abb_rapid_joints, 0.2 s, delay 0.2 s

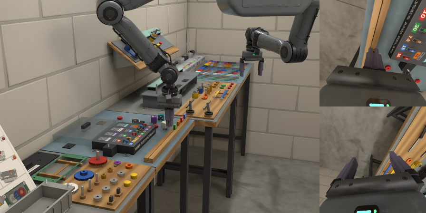R joints 13 0 -4 88 3 -101 2, 504 -218 176, 0 0 -100, 0 100 0, 94. L joints 25 70 -99 118 -24 -44 83, 128 316 65, -1 0 -100, 46 89 0, 4. Torso joints 679. Base. Camera -1393 677 610, 94 -20 -29, -21 -98 0
T_ROB_R: MoveAbsJ [12.5,-0.5,-4.2,88.1,2.6,-100.7,1.6], vmax, fine, tool0;
T_ROB_R: g_MoveTo 94.0;
T_ROB_L: MoveAbsJ [24.8,69.9,-98.6,117.6,-24.2,-44.1,83.2], vmax, fine, tool0;
T_ROB_L: g_MoveTo 3.9;
Set_torso [679.3];
Set_base [0.0,0.0,0.0];

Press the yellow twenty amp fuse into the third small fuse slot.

T_ROB_L: MoveAbsJ [18.3,83.2,-97.2,117.7,-14.2,-33.3,105.3], vmax, fine, tool0;
T_ROB_L: g_MoveTo 0.0;
